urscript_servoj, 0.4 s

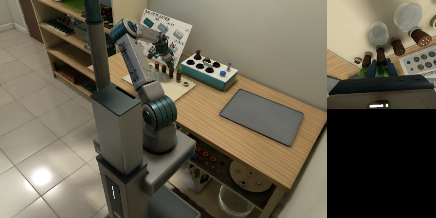R joints -75 56 -53 89 30 42 47, 565 347 81, 36 -18 -92, 44 90 0, 29. Torso joints 517. Base. Camera -504 -473 906, 59 47 -66, 65 -76 4
servoj([-1.3062, 0.9853, -0.9211, 1.5546, 0.5262, 0.7358, 0.8184])
rq_move(188)
set_torso([0.517])
set_base([0.000, 0.000, 0.0000])

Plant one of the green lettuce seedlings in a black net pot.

servoj([-1.1988, 0.9088, -0.9672, 1.4693, 0.4924, 0.8439, 0.7127])
rq_move(204)
set_base([0.000, 0.000, -0.0002])
